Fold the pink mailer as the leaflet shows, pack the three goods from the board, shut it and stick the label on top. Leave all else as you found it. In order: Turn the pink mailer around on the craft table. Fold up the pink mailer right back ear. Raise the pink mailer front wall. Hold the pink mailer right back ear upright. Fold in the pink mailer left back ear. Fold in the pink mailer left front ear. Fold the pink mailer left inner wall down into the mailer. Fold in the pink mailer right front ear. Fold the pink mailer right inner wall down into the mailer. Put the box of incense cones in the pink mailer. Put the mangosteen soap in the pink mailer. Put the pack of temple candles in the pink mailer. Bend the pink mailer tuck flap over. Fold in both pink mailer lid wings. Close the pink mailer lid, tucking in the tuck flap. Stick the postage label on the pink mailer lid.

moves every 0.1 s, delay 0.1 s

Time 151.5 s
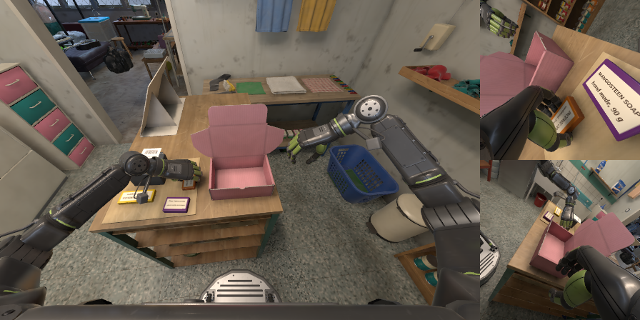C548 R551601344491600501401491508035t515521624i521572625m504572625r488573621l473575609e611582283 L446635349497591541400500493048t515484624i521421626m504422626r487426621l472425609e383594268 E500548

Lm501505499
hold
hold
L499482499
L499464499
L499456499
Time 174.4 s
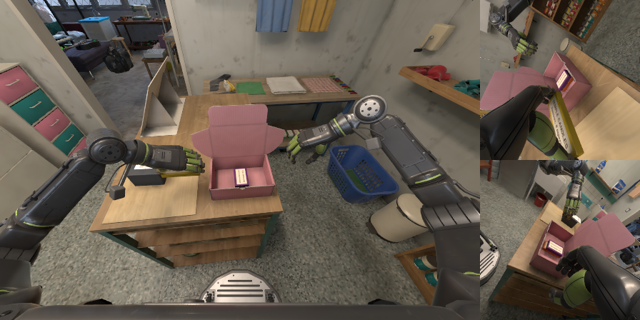C548 R551601344491600501401491508035t515521624i521572625m504572625r488573621l473575609e611582284 L452607338496591540400500491096t515523617i521384619m504386621r488390620l472394601e381590268 E500548

L560499510500501500500e545518542
L559500509
L559501509t499499500m499504501
L557502509
L548508507501501499500
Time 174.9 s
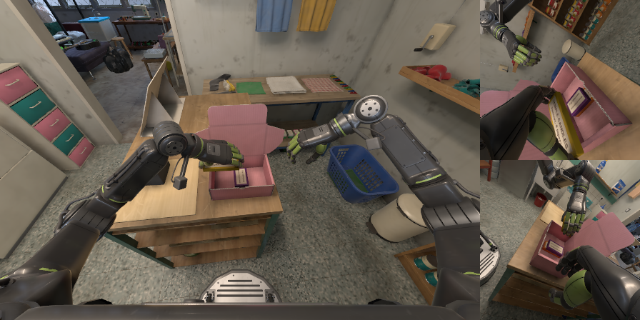C548 R551601344491600500401491508035t515521624i521572625m504572625r488573621l473575609e611582283 L485607344496592540400499492096t516523617i521384619m504386621r488390620l472394601e405598290 E500548

L536514505
L520523503
L506529501
L500530499
L498528499
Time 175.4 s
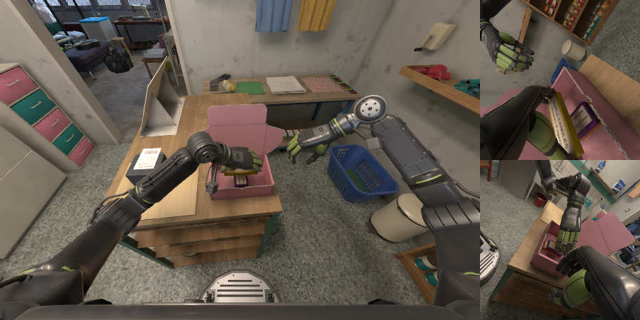C548 R551601344491600501401491508035t515521624i521572625m504572625r488573621l473575609e611582283 L499619347497591540400500493096t516523617i521384619m504386621r488390620l472394601e417603294 E500548

L499522499
L499516499
L499508499
hold
Li499510504
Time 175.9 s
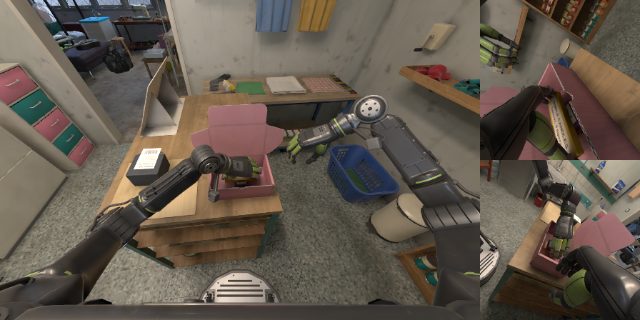C548 R551601344491600501401491508035t515521624i521572625m504572625r488573621l473575609e611582283 L499629347497591541400500493096t516523617i521384619m504386621r488390620l472394601e417607289 E500548

hold
hold
hold
L498499499
L497500499
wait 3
Ri500502501
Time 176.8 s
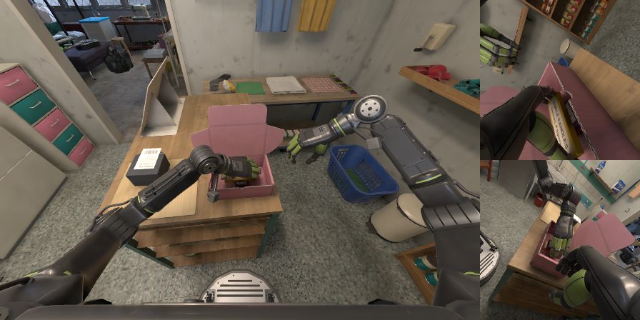C548 R551601344491600501401491508035t515521624i521572625m504572625r488573621l473575609e611582283 L498629347497591541400500493096t516523617i520384619m504386621r488390620l472394601e416607289 E500548

Rt500493502i500509502m500505501r500496499l500499500
Rt500481502i501519502m501515502r500482489l502487496
Rt500472500i502528499m502527501r501470469l505470483
Rt500473497i502522498m502528499r502472454l506465461
Ri502516497m501520498r502486458l504479459
Rm501510498r501497475l501494468
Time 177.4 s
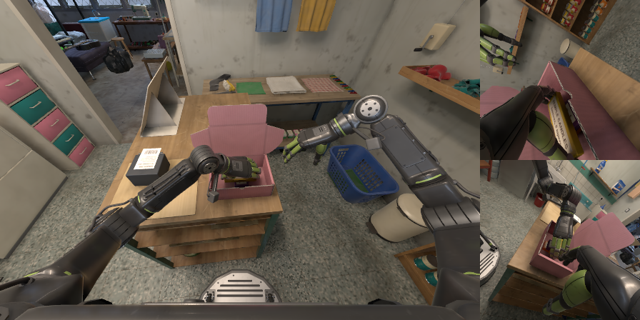C548 R551601344491600501401491508093t515492624i523601626m506600626r489540583l479540583e611582283 L498629347497591541400500493096t516523617i520384619m504386621r488390620l472394601e416607289 E500548

hold
hold
Rt500515501i500489501m500489500r500500499l500500498 Lt498499500i500506502m500502500r500501500
Rt500516501i500487501m500487500 Lt500499500i500501500m500501500r500501500
Rt500515501i500488500m500488500 Lt499502499i500498499m500498499r500498499l500498499
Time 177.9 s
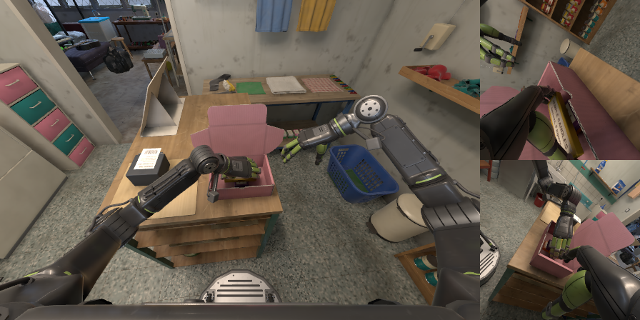C548 R551601344491600501401491508090t515495624i524599626m506601625r490540567l478539560e611582283 L498629347497591541400500493096t515523616i520384619m504386621r488390619l472394601e416607289 E500548

Rt500512500i500491499m500488500 Lt499504497i500496497m500496497r500496498l500496497
Rt500514500i500489500m500488500 Lt498508495i500490492m500489492r500487491l499487489
Rt500513500i500488500m500488500 Lt500509492i500490491m500490492r500487490
Rt500504500i500488500m500488500 Lt501505497i500494495r500490493l499490491
Rt500502500i500495500m500495500 Lt501501499i500500499m500498498r500495496
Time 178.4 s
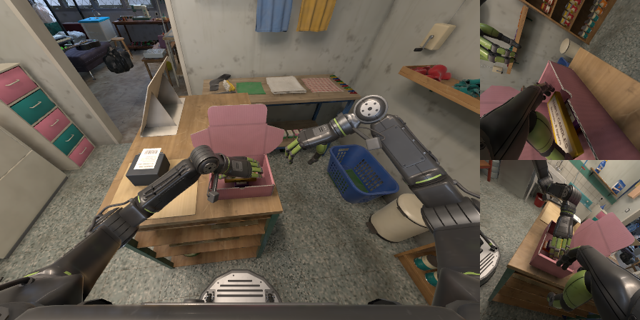C548 R551601344491600501401491508051t515516624i524581625m506582625r490540566l478539560e611582283 L498629347497591541400500493096t514533610i521374610m504375613r488377611l471382591e416607289 E500548

Rt500502500i500496500m500495500
Lr500499499
Ri500498500
Rt501513498i499492499m500493499r500501498l501500498
Rt500504500i500497500m500498500r500500499l501500500 L499491499
